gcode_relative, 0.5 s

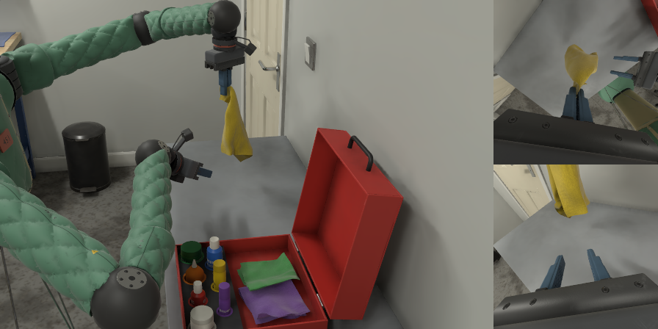R 641 12 120, 61 59 -53, 70 -72 -1, 43. L 729 135 310, 0 0 -100, -82 -58 0, 2. Base. Camera 532 -1376 831, 15 88 -45, 99 -17 1

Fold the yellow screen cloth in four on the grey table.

T2 G91 G1 X-0.5 Y1.8 Z-8.4 A-0.1 B0.1 C-19.2 S0.0
